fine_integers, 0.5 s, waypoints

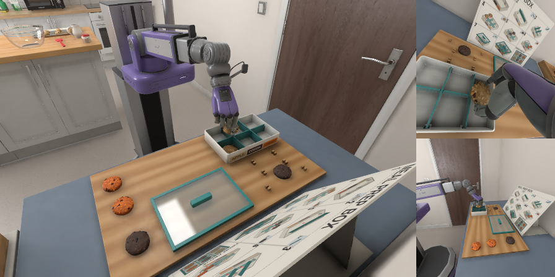R 678 -26 97, -5 12 -99, 89 -45 -10, 26, tips 15 14 122, 15 77 123, 7 33 76, -8 29 69, -17 31 61. Base. Camera 1093 -429 511, -62 47 -63, 60 80 0
67837,-2617,9748,-25642,-15721,-261,2623,1511,1402,12207,1530,7725,12306,668,3325,7577,-763,2911,6855,-1677,3056,6108,0,0,0

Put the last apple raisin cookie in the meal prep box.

63939,-4252,8525,-28307,-9613,-269,1145,1512,1983,12117,1563,7121,12276,663,3321,7561,-785,2915,6661,-1637,3080,6287,-2,-7,-2
